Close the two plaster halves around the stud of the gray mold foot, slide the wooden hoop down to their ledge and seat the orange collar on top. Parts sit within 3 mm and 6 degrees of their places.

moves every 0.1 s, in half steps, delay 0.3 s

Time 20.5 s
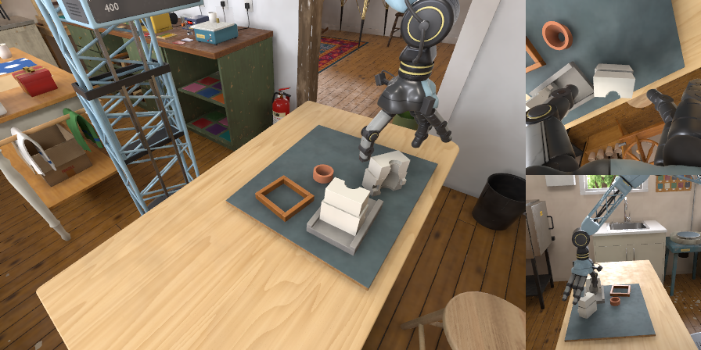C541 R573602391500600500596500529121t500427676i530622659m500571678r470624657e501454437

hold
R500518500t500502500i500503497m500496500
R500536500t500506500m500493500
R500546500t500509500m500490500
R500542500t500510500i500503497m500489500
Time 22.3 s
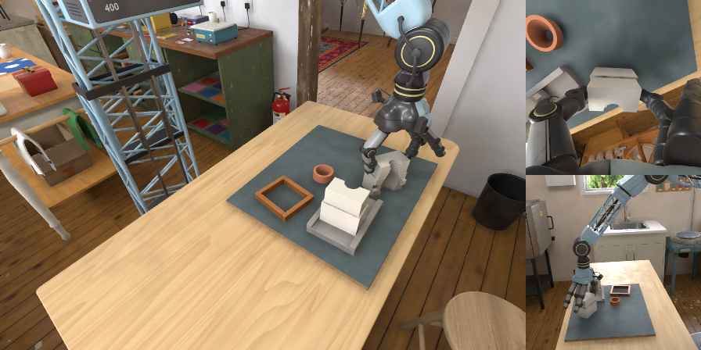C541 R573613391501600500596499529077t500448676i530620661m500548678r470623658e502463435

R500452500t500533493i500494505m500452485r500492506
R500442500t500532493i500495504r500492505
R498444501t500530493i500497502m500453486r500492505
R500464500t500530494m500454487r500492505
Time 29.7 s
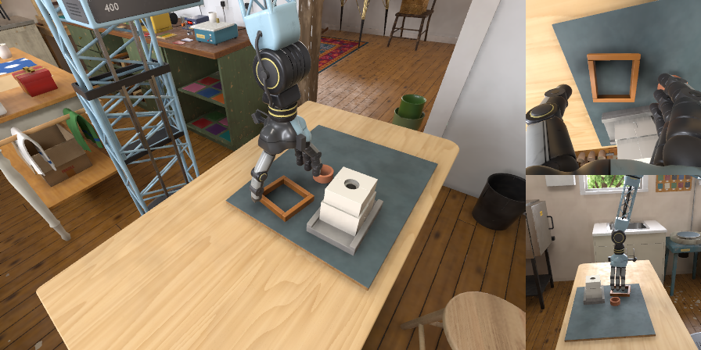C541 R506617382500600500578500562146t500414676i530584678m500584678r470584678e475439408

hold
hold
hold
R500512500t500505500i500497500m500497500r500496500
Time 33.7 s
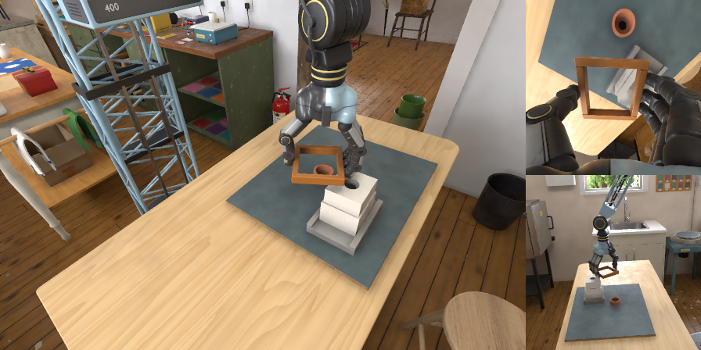C541 R530594369500600500596500473103t500432676i530558678m500558678r470558678e485433426

R535514481499532498500
R509522492499514498500
R499516498499504498500
hold
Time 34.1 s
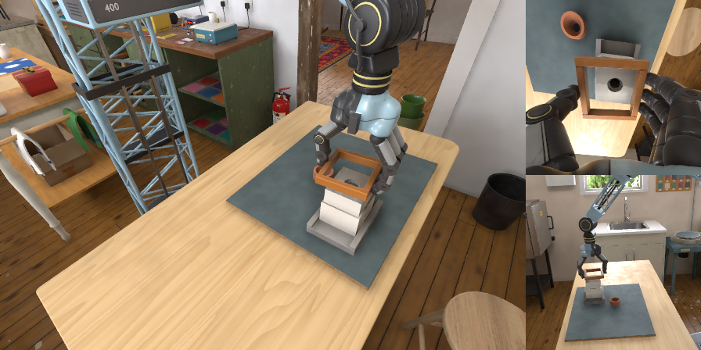C541 R543595363500600501582501442103t500432676i530558678m500558678r470558678e491443427

hold
hold
hold
hold
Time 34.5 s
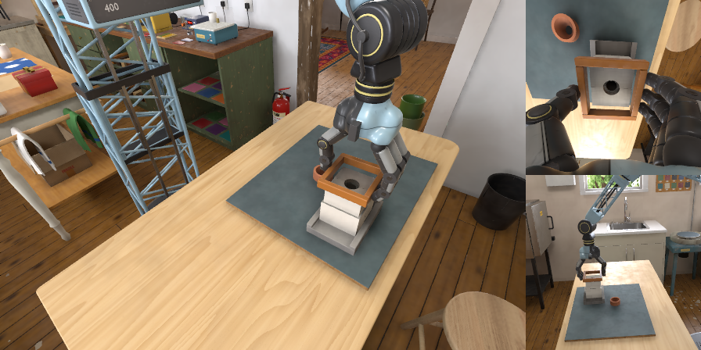C541 R543598363500600500579500439103t500432676i530558678m500558678r470558678e493446427

hold
R500504500498500501500
R500508500
R500512500
R499512498
R499516498e508514503
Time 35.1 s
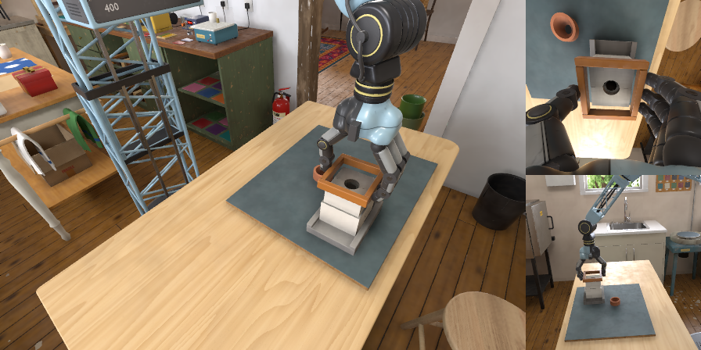C541 R543599362500600500579500439103t500432676i530558678m500558678r470558678e493447427

R500520500
R501528502
R500532500
R497528499
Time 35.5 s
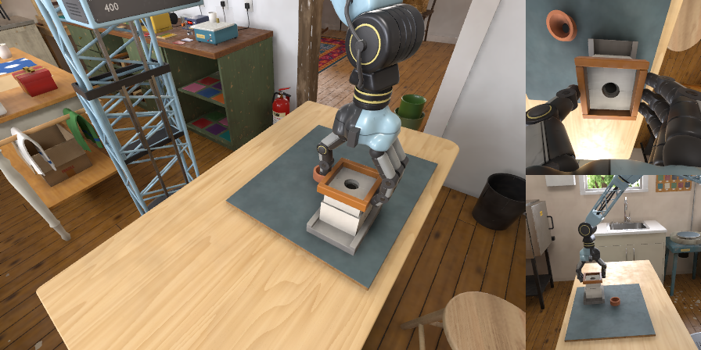C541 R543602362500600500579500439103t500432676i530558678m500558678r470558678e494450427

R498524501
R500516500
R500510500
R500504500
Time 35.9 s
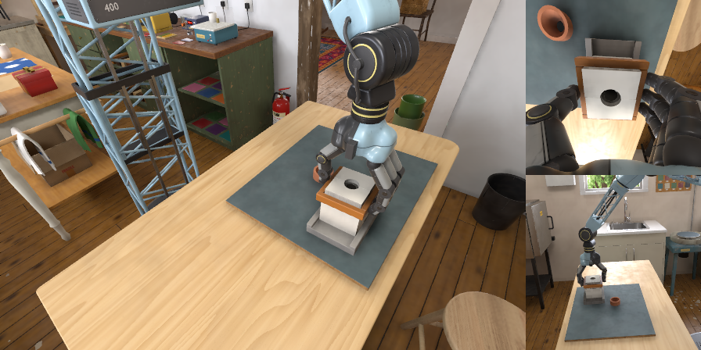C541 R543609362500600500579500439103t500432676i530558678m500558678r470558678e495454426

hold
hold
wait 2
R500502500t500508501i500496500m500496500r500497500
R500504500t500499500i500499500m500499500r500499500
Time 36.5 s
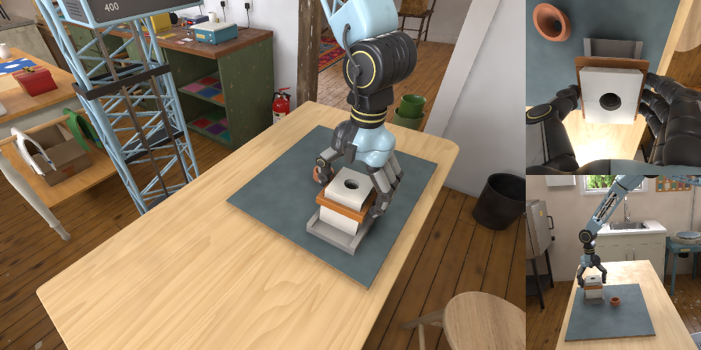C541 R543610362500600500579500439103t500432676i530558678m500558678r470558678e495455426

R500502500i500501500m500501500r500501500
R500496500i500501500m500501500
R498476501500494500500t500499500i500501500m500501500r500501500
R499452503500486500500i500502500m500502500r500502500
R497428519500472500500t500496500i500506500m500506500r500506500
R491422541500456500500t500495500i500510500m500509500r500510500
R485448567500448500500t500494500i500511500m500511500r500511500
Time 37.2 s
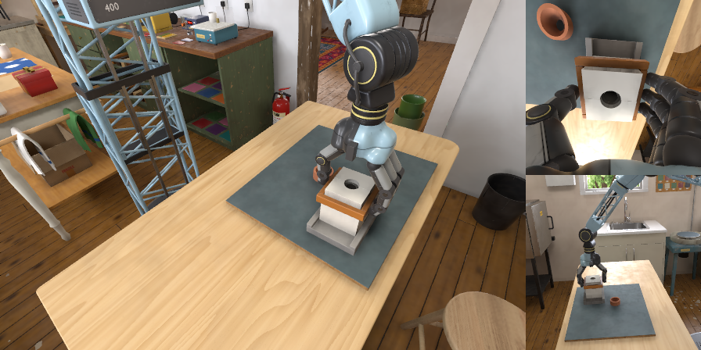C541 R543605362500600499582500443107t500429676i530560678m500560678r470559678e494451426

R480484591501446502500t500498500
R480512600501446502500
R482524599501446502500t500501500
R481536597501446502500
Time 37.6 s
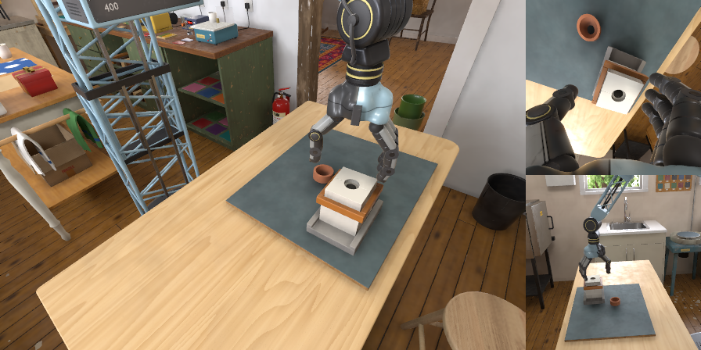C541 R541594373501600499596499471121t500425676i530570678m500569678r470570678e490438429

R483546588500448500500
R488560564500452500500e515526500
R493568535501458502500e517542488
R497560514503474501500e514544483
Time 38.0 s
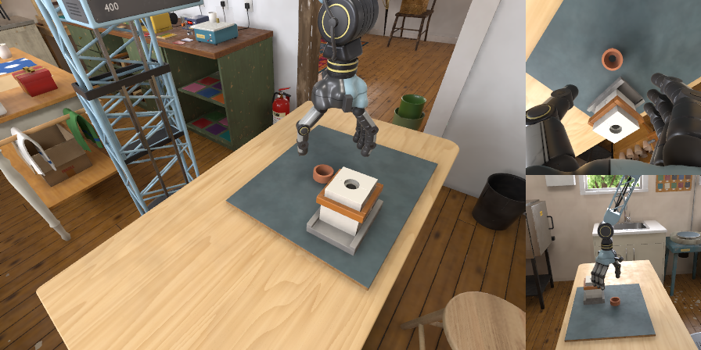C541 R536602397500600499598500517122t500426676i530572678m500572678r470572678e490432434

R499542503502488499500e509534485
R497522499e505518491
Re500506496
R500500500
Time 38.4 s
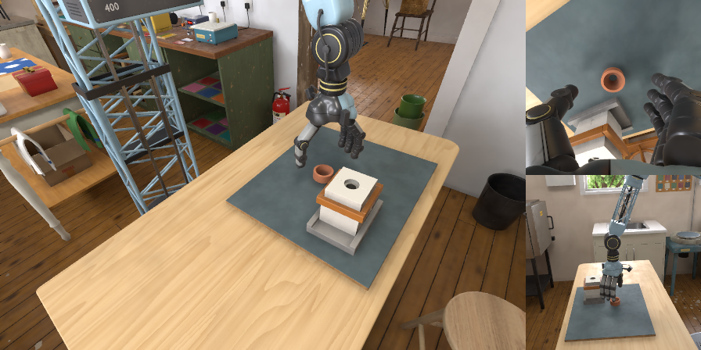C541 R535614401500600500592500538122t500426676i530572678m500572678r470572678e493441432

hold
hold
hold
R500510500t500504500i500497500m500497500r500496500
R500520500t500508500i500493500m500493500r500493500
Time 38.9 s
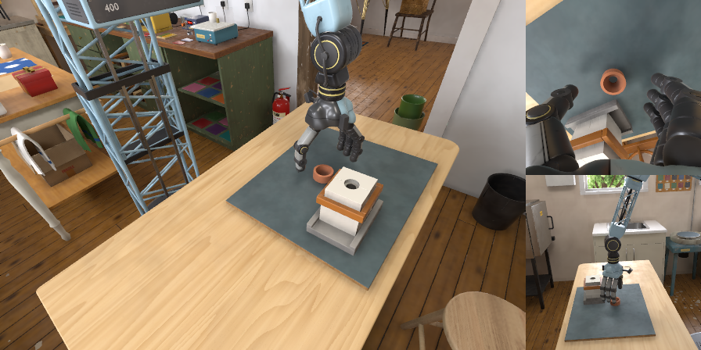C541 R535615402500600500592500538122t500426676i530572678m500572678r470572678e493442431

R499528498t500511500i500490500m500490500r500490500
R501530497t500510500i500489500m500489500r500489500
R500532500t500507500i500489500m500489500r500489500
R500530500t500505500i500488500m500488500r500488500
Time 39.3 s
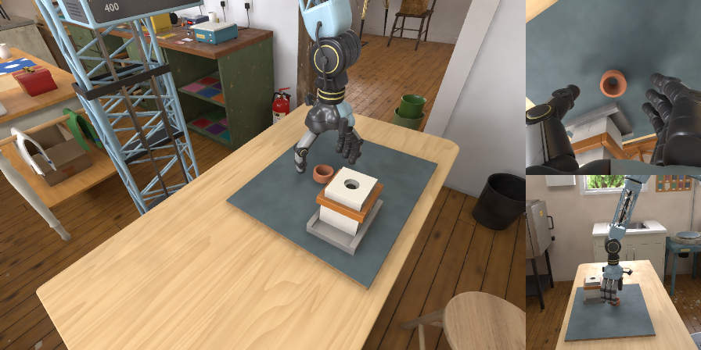C541 R535618402500600500592500538114t500430676i530568678m500567678r470567678e494443431

R500524500t500506500i500488500m500488500r500488500
R498518501t500507500i500488500m500488500r500488500
R500512500t500509500i500488500m500488500r500488500
R500508500t500509500i500488500m500488500r500488500
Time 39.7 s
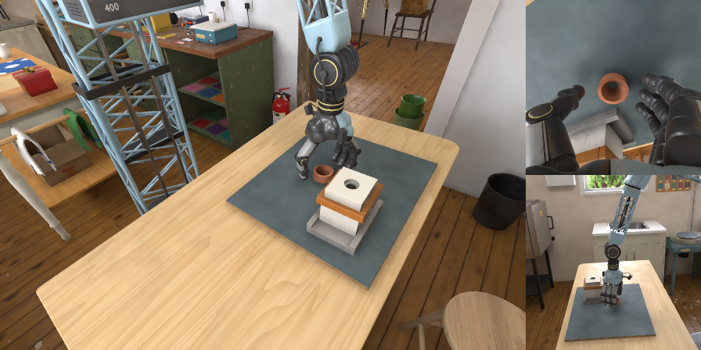C541 R535625401500600500592500538090t500439676i530552678m500552678r470552678e496450429

Rt500509500i500488500m500488500r500488500
Rt500510500i500488500m500488500r500488500
Rt500511500i500488500m500488500r500488500
Rt500512500i500488500m500501500r500488500
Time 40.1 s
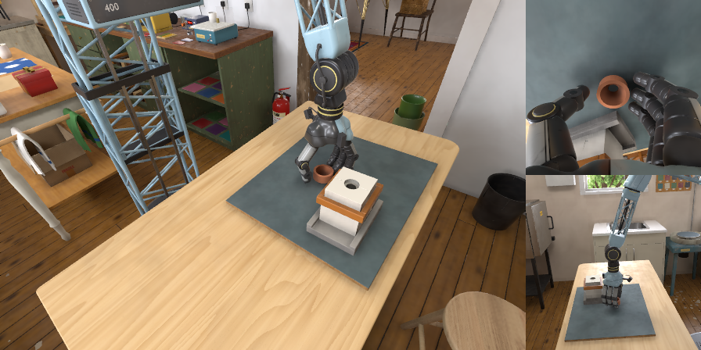C541 R535627401500600500592500538069t500447676i530540678m500540678r470539678e496452429

Rt500512500i500489500m500505500r500489500
Rt500505499i500499499m500495499r500499499
Rt500512497i500497498m500484497r500497498
R500498500t500521493i500492496m500476494r500493496
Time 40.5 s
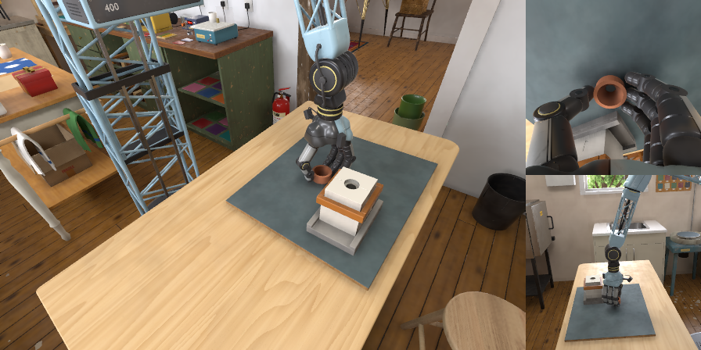C541 R535627401500600500592500538052t500457676i530526678m500533679r470525678e496452429

R500492500t500526492i500490496m500477493r500490496
R500482500t500528491i500488496m500473492r500488496
R500464500t500528491m500470491r500491498
R500446500r500493498
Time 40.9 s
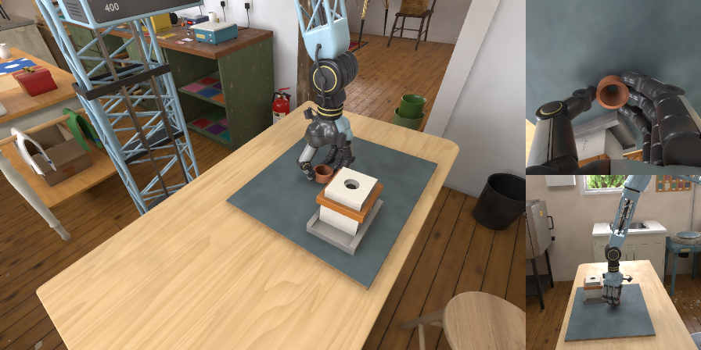C541 R535627401500600500592500538048t500462675i530519676m500534679r470518675e496451429

R500436500
R498440501r500494498
R500462500
hold
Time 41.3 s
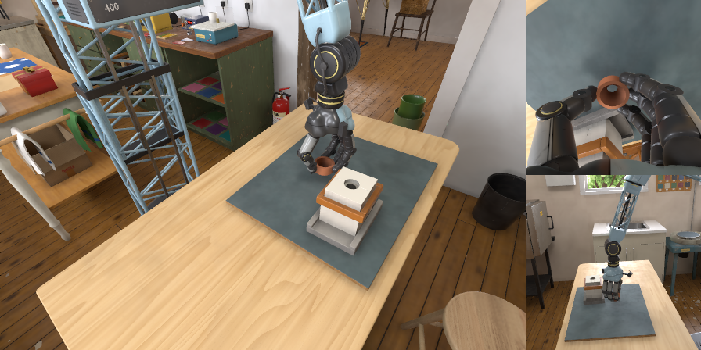C541 R535616401500600500592500538047t500463675i530518675m500533679r470516675e493443431

hold
hold
R498474496500492500500
R500446489499484498500
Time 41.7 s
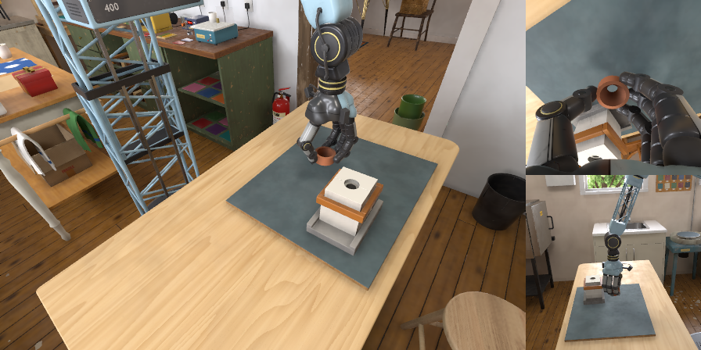C541 R535612401500600500592500538047t500463675i530518675m500533679r470516675e492439432

R506428467501476497500
R509428444504472498500
R514446416502470499500
R517468402501468497500e466508441
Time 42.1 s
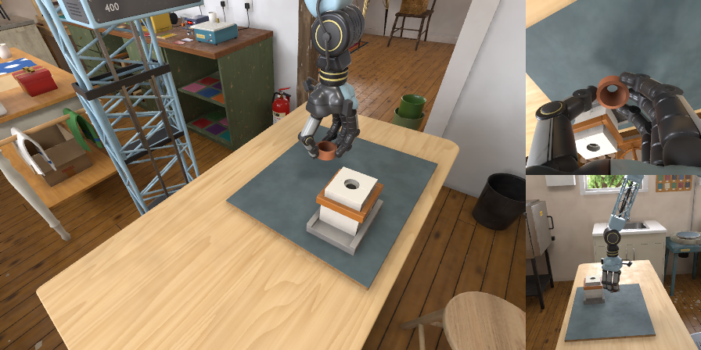C541 R535602399501600500588499548047t500463675i530518675m500533679r470516675e487432430

R518480394501468497500e468522435
R517484397503470497500e470530435
R515490409500474496500e473532442
R512496427500478496500e479530455
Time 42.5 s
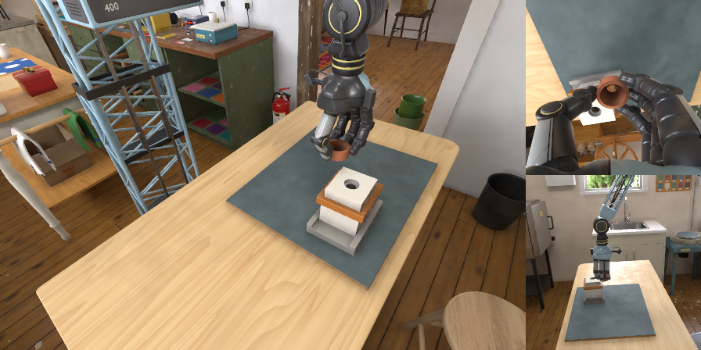C541 R539594379502600502574497568047t500463675i530518675m500533679r470516675e479432418

R507508460499486498500e490526472
R503518486499494498500e498520486
R499516498
hold
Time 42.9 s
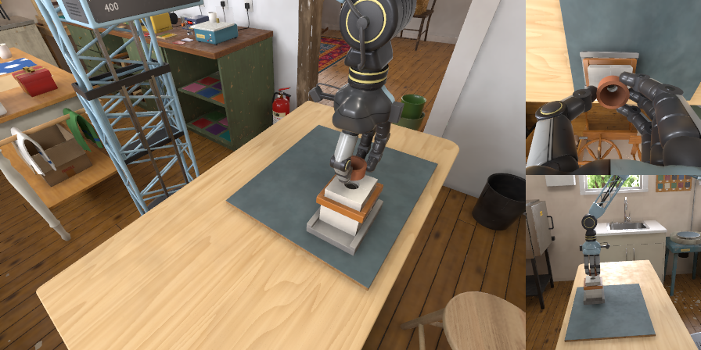C541 R542593363504600503561495579047t500463675i530518675m500533679r470516675e475439407

Ri500492498m500469490
R501500502
hold
hold
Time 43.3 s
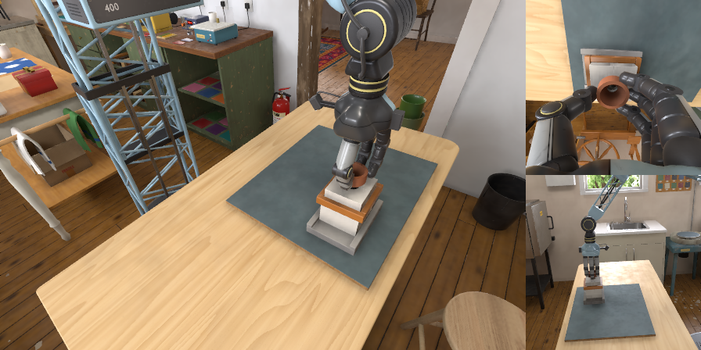C541 R542595363504600503561495579047t500463675i530518675m500533679r470516675e475440407

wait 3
R500502500
R500504500
R500504500
R500504500
